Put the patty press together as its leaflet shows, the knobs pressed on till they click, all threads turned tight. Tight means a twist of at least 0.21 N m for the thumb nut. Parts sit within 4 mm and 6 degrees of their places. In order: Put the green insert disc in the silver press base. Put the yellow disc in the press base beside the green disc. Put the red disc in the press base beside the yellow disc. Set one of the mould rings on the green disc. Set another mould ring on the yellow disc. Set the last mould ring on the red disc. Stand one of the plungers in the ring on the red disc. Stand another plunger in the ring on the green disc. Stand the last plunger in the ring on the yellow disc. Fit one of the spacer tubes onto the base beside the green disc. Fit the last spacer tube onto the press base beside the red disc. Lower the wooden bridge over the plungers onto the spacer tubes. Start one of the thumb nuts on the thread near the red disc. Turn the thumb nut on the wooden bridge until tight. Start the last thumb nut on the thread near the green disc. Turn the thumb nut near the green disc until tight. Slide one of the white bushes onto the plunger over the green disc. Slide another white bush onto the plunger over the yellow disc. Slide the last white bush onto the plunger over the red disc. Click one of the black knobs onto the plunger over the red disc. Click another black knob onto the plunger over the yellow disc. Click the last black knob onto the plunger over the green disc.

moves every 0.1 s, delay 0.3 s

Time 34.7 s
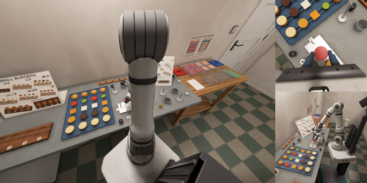C547 R482652363462592510526500597048e506518305 E457547

hold
hold
hold
R500500500
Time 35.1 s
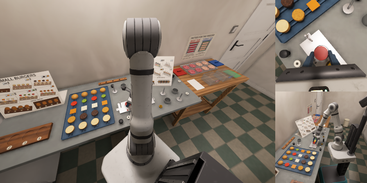C547 R483662363463592510525500597048e506523319 E457547

R500501500
R500508501
R501514501
R501515501
R501511500
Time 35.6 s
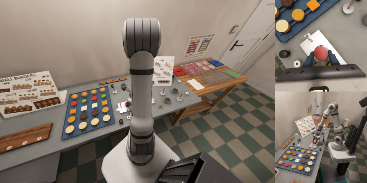C547 R482664363463592510525500597048e506524320 E457547

R500506499
hold
hold
hold
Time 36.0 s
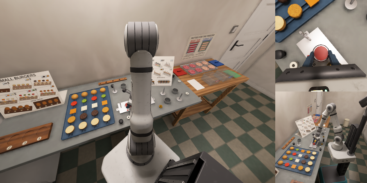C547 R483668363462592509525500597048e506526325 E457547

R500500500500500500510
hold
R500499500
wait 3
R500498500
R500489500
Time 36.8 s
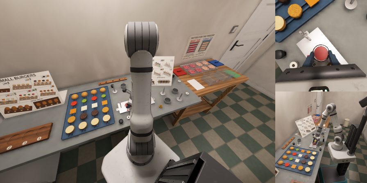C547 R483668363462592509525501597051e506526325 E457547

R503480500500501500518
R520478499500506498500
R541482499499512495500
R558486499497517493500
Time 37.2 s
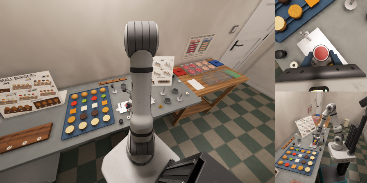C547 R483666363462592509525501597058e506525323 E457547

R567489499496520492500
R570491499496521492500
R571491498495521492500
R572491497495521492500
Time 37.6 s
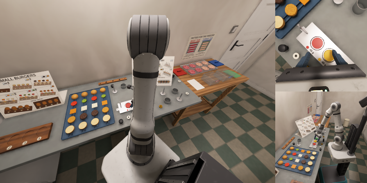C547 R497659363469594513539500592076e510521312 E457547

R572491498494522492500
R571492500493522493500
R570493505493522494500
R568496514492522494500
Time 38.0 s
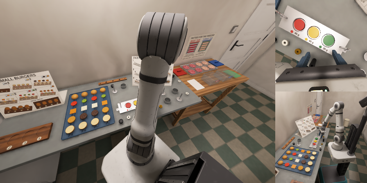C547 R525655362482597514563500577076e517519306 E457547

R564499524492522494500
R554503530492520495500
R542507530494517496500
R525514520496510498500
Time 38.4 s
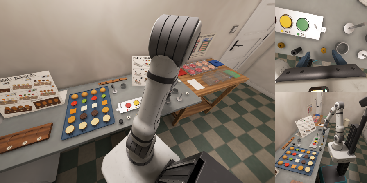C547 R553652364493599508584501554076e525521309 E457547

R510518509498504499500
R502514502500501499500
hold
hold
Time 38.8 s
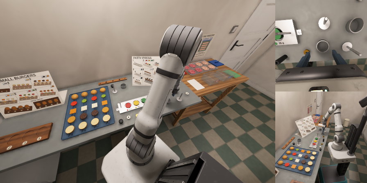C547 R570654374499600500594501534076e534528320 E457547

hold
R500507502
R500515503
R500523503
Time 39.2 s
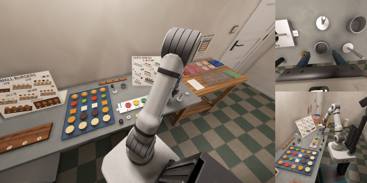C547 R571658375500600500594500533076e536530323 E457547

R501525502
R500522500
R500515500
R500507500
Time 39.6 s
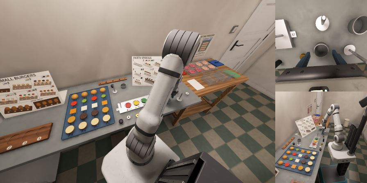C547 R571663375500600500594500533076e538532326 E457547

hold
R500500500
R500500500500500500472
hold
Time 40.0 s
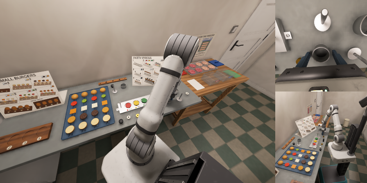C547 R571670375500600500594500533076e540536330 E457547

hold
hold
hold
hold
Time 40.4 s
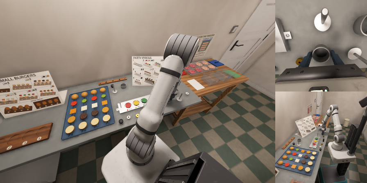C547 R571670375500600500594500533060e540536330 E457547

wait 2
R500489499
R500477496
R499462486
R494455478
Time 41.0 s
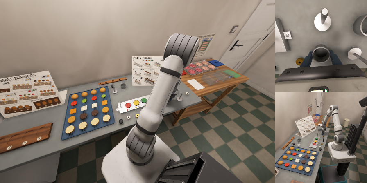C547 R571670375500600500594500533057e540536330 E457547

R472463479
R448478487
R433491494
R431497498
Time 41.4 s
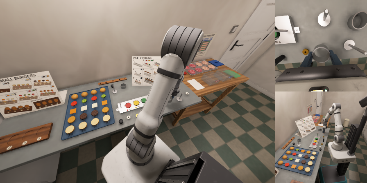C547 R569655370500600501594500533057e535528320 E457547

R431500499
R431502503
R437506512
R447510519
